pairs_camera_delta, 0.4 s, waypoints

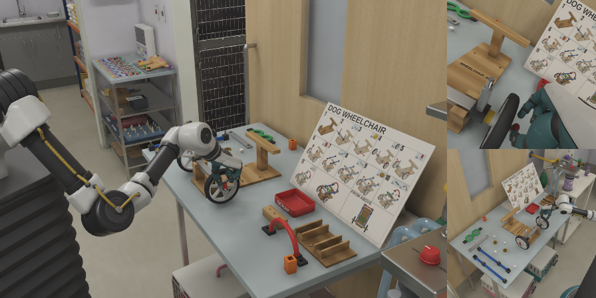R 7 97 1304, -4 83 56, 90 -22 38, 12, tips 15 28 124, 15 66 126, 6 44 71, -10 40 63, -22 40 56. Base. Camera 734, -5 -91 -42

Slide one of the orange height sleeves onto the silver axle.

position x=+1 y=-25 z=-18 grip=-1 thumb thumb_x=+0 thumb_y=+0 thumb_z=+0 index index_x=+0 index_y=-1 index_z=+0 middle middle_x=+0 middle_y=+0 middle_z=+3 ring ring_x=+0 ring_y=+0 ring_z=+3 little little_x=+0 little_y=+0 little_z=+3 | base forward=+0 left=+0 turn_left=+0.0
